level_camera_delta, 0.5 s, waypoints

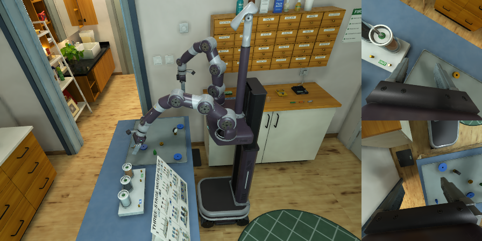R -31 811 1555, 0 100 0, 3 0 -100, 94. L -377 972 1036, -49 85 -20, -37 1 93, 65. Base. Camera 1111, -4 59 81, 100 6 0

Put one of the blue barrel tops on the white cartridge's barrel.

R500500500 L523563646501521500500 B500500500
